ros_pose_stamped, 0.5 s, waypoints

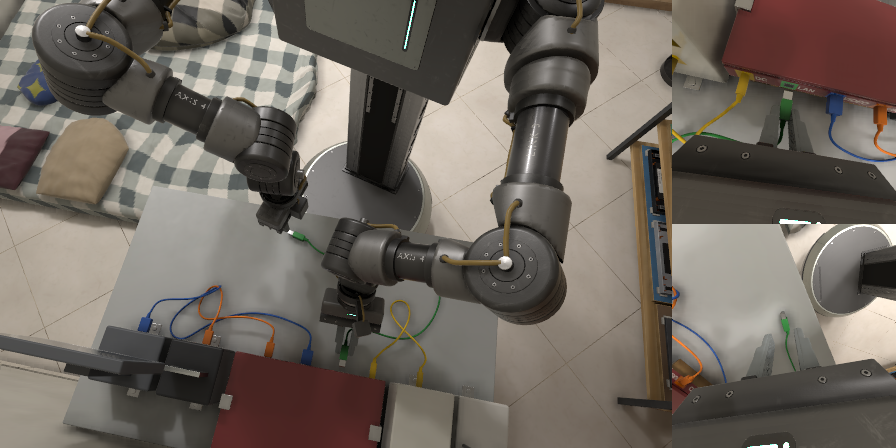R 406 -22 101, 0 0 -100, -100 -2 0, 29. L 577 193 54, 62 17 -77, 27 -96 1, 14. Base. Camera 632 200 885, -31 -16 -94, -45 89 0
right_pose: {position: {x: 0.4059, y: -0.0219, z: 0.1013}, orientation: {x: -0.714, y: 0.700, z: -0.001, w: 0.001}}
right_gripper: {position: 0.0287}
left_pose: {position: {x: 0.5774, y: 0.1932, z: 0.0543}, orientation: {x: -0.931, y: -0.129, z: -0.339, w: 0.044}}
left_gripper: {position: 0.0137}
base: {forward: 0.0000, left: 0.0000, turn_left: 0.000}

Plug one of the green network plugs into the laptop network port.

right_pose: {position: {x: 0.4066, y: -0.0216, z: 0.1019}, orientation: {x: -0.714, y: 0.700, z: -0.001, w: 0.001}}
left_pose: {position: {x: 0.5816, y: 0.1949, z: 0.0541}, orientation: {x: -0.932, y: -0.128, z: -0.336, w: 0.047}}
left_gripper: {position: 0.0001}
